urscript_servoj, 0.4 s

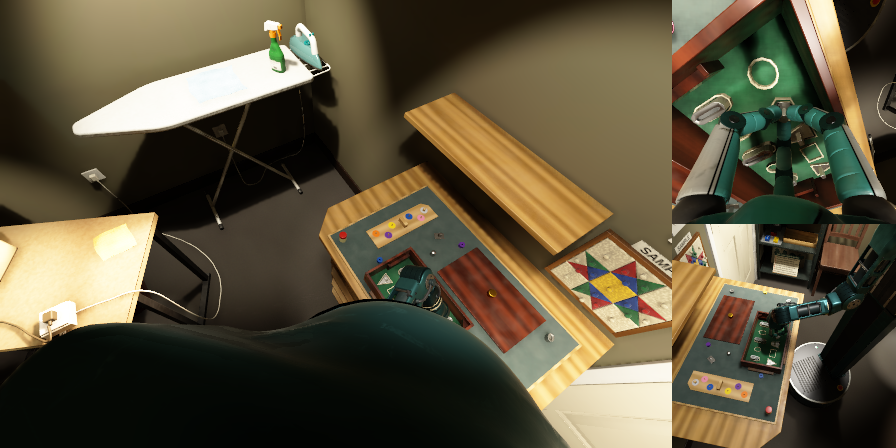R joints 9 2 83 -39 -86 -93, 365 -109 46, -5 3 -100, 7 100 3, 8, tips 0 -12 152, 10 6 152, -11 6 152. Torso joints 838. Base. Camera 91 29 917, 47 22 -86, 43 -90 0
servoj([0.1501, 0.0383, 1.4552, -0.6766, -1.5048, -1.6210])
rq_move(242)
set_thumb([0.000, -0.012, 0.152])
set_index([0.010, 0.006, 0.152])
set_middle([-0.011, 0.006, 0.152])
set_torso([0.838])
set_base([0.000, 0.000, 0.0000])

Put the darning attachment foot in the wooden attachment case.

servoj([0.1503, 0.0409, 1.4351, -0.6776, -1.4913, -1.6096])
rq_move(255)
set_thumb([0.000, -0.007, 0.150])
set_index([0.002, 0.002, 0.148])
set_middle([-0.003, 0.001, 0.148])
set_base([0.000, 0.000, -0.0003])
